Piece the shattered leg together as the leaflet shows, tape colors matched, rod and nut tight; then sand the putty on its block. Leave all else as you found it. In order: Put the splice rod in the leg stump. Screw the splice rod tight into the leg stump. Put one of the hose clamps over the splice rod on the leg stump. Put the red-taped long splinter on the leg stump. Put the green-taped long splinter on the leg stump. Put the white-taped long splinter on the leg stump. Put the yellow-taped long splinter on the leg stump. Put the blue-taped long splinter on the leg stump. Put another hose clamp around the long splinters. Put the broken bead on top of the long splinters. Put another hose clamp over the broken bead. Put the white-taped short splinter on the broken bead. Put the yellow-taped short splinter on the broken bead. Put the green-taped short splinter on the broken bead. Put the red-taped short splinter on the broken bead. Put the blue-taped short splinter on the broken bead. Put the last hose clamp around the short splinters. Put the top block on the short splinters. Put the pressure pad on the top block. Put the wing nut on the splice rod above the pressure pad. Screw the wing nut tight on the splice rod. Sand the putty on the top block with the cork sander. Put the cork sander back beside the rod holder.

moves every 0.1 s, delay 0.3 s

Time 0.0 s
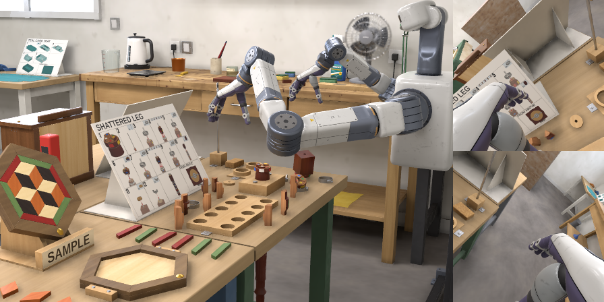C513 R576591857500600500412500547096t515488623i521606624m504606625r487607622l472604602e664586869 L504591752500600500588500453096t515512623i521394624m504394625r487393622l472396602e539586671

hold
R500499500 L500499500
R500495500e500495500 L500495500e500495500
R500490500e500490500 L500490500e500490500
R500485500e500485500 L500486500e500485500
R500482500e500482500 L500482500e500482500
R500478500e499479500 L500477500e500479500
R500474500e498477500 L500474500e499477501
R500477500e498479500 L500477500e500479501
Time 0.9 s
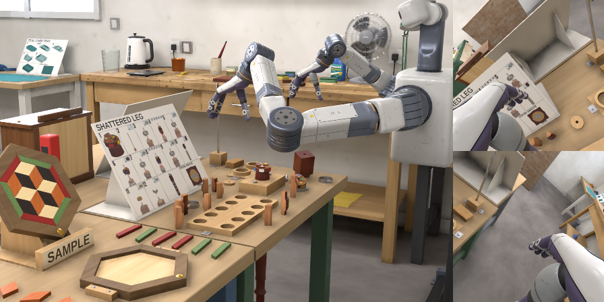C513 R576587857500600500412500547096t515488623i521606624m504606625r487607622l472604602e664583869 L504587752500600500588500453096t515512623i521394624m504394625r487393622l472396602e539582671

R500479499e500480500 L500479500e500480500
R500480500e500479500 L500480500e500479500
R500480500e500480500 L500480500e500480500
R500482500e500481500 L500481500e500481500
R500482500e500481500 L500482500e500482500
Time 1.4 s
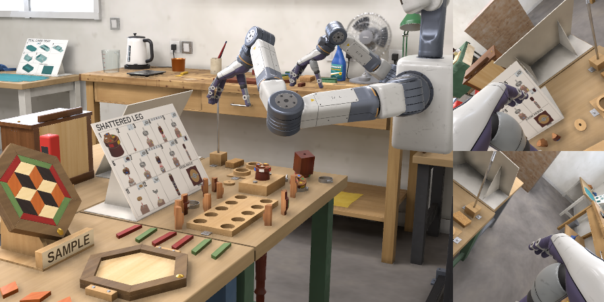C513 R576575857500600500412500547096t515488623i521606624m504606625r487607622l472604602e664571869 L504575752500600500588500453096t515512623i521394624m504394625r487393622l472396602e539571671

R500481500e500482500 L500482500e500482500
R500481500e500481500 L500481500e500481500
R500481500e500481500 L500480500e500480500
R500482500e501481500 L500482500e500481499
R500482500e500481500 L500482500e500482499
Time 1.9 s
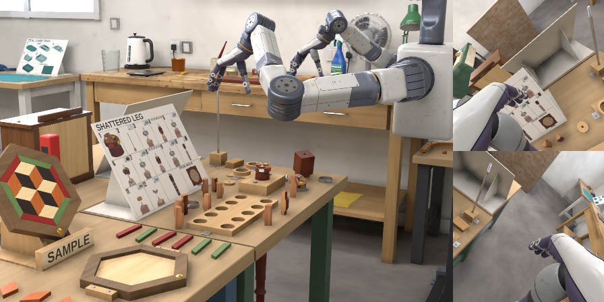C513 R576565857500600500412500547096t515488623i521606624m504606625r487607622l472604602e664561869 L504565752500600500588500453096t515512623i521394624m504394625r487393622l472396602e539561671

R500483500e500483500 L500483500e500483500
R500484500e500484500 L500484500e500484500
R500483500e500484500 L500483500e500484500
R500483500e500483500 L500483500e500483500
R500482500e500482500 L500482500e500482500
